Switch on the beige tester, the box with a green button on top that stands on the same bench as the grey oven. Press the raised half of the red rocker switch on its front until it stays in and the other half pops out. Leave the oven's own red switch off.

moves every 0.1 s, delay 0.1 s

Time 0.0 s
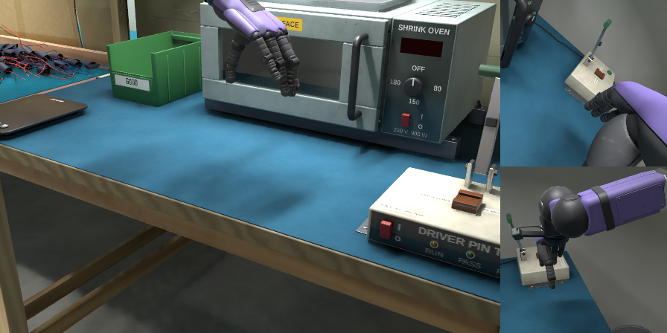C524 R505560469500600500585500447093t515490622i521603619m504605623r487605619l472601598e426495439

hold
Rt507504501i500503499m500501500
Rt534523501i501509496m500510498r500504498
Rt556553489i503523487m500522492r498514493l497504497
Rt550578469i505529479m500531485r497523486l494509493
Rt514585455i504525478m501534477r496528478l491515487
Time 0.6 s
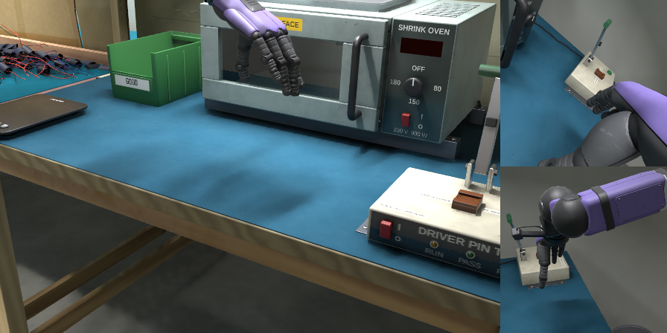C524 R505560469500600500585500447081t563525619i523620611m504621618r486615615l470604597e426495439

Rt485564462r497519484l492514485
Rt480534479i501503497m500508492r498510491l495506494
Rt488511495i500497503m500499500r499505495l498502497
Rt496497507i501494507m500477517r500494506l500498502
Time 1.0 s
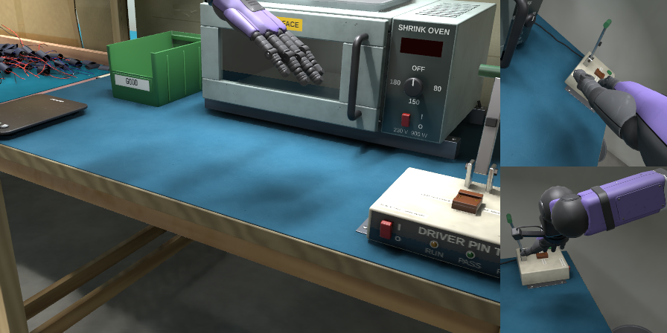C524 R505560469500600500585500447027t561601575i527638595m504648599r483639596l461618584e426495439

Rt491489514i502484514m500424521r503450523l502481514
Rt483483516i503480515m501397492r507404505l511439516
Rt475482511m501413461r508404471l517420490
Rt483487506i501491505m501456458r511441454l516435468
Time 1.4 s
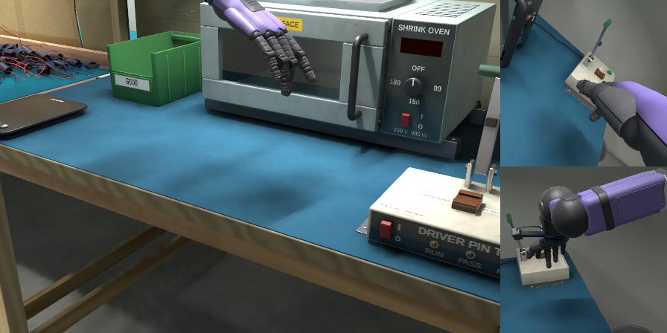C524 R505560469500600500585500447000t550591590i529623608m504574621r480586619l465594600e426495439

Rt491494501i500493504r505479465l511471469
Rt499497500m500497491r500495485l506493482
Rt500498500m500498493r500499496l502499494
R500501492500498499500r499499497l501500496
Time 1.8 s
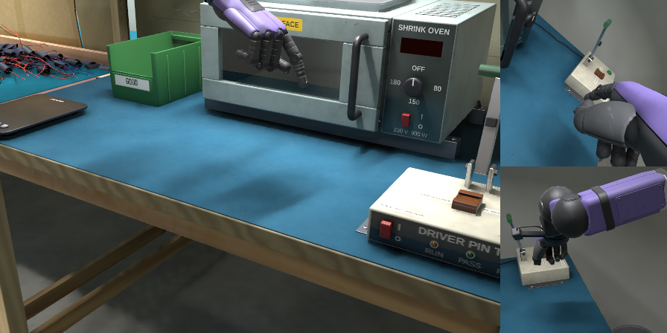C524 R505560469500600500585500447000t533579594i529612615m505530579r492527572l480529570e426495439

R500504479500494498500l501500497
R500508463499491497500
R502511454499488496500r500500499
R503512450500486495500
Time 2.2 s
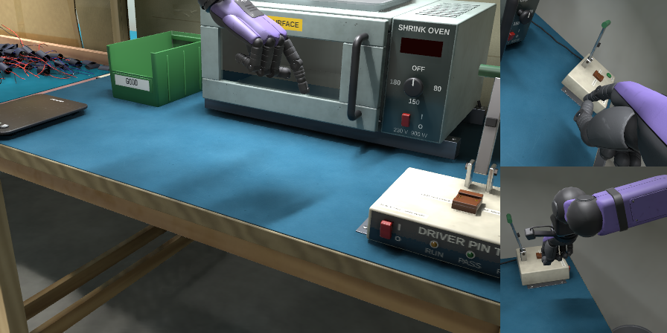C524 R505562458503600499589497455000t533578595i529611616m505529574r492526569l481529565e418501424

R503513449500486495500
R505514451500486495500
R506515452500486495500
R507516454500486495500
